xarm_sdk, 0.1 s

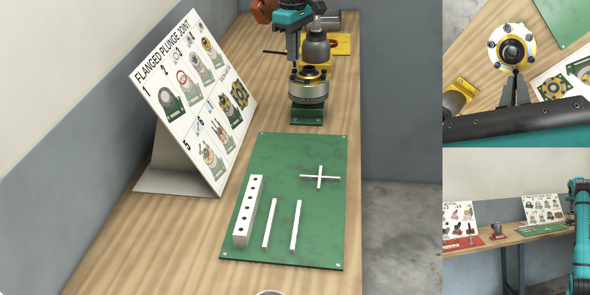R 646 -532 950, 0 0 -100, 55 84 0, 5. Camera 654 687 1427, 13 -85 -51, -99 -11 -8
arm.set_servo_cartesian([645.7, -532.3, 950.1, 179.9, 0.1, 146.9])
arm.set_gripper_position(40)

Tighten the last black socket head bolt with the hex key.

arm.set_servo_cartesian([638.0, -526.8, 963.0, 180.0, 0.5, 130.9])
arm.set_gripper_position(0)
